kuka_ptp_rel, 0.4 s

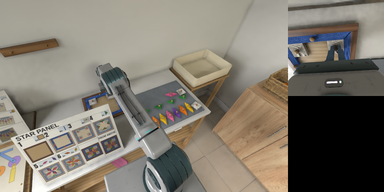R joints -9 72 -7 52 8 56 0, 741 65 31, 0 -1 -100, 3 -100 1, 11. Torso joints 568. Base. Camera -5 117 797, 60 -28 -75, -43 -90 0

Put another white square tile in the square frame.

PTP_REL {A1 -0.02, A2 0.11, A3 0.01, A4 -0.03, A5 0.03, A6 -0.10, A7 0.06}
GRIP(24.5)
